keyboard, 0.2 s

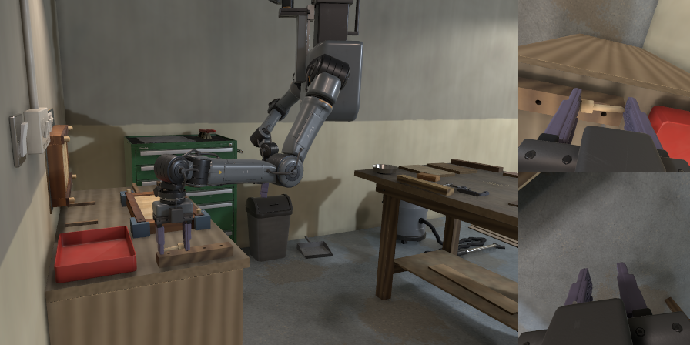R 31 460 1779, -10 100 3, -4 -3 100, 35. L -217 397 967, 0 100 0, -90 0 -43, 57. Base. Camera 458, 0 20 98, 100 -2 0

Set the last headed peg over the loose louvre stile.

L> a7 r9 w17 q7 x10
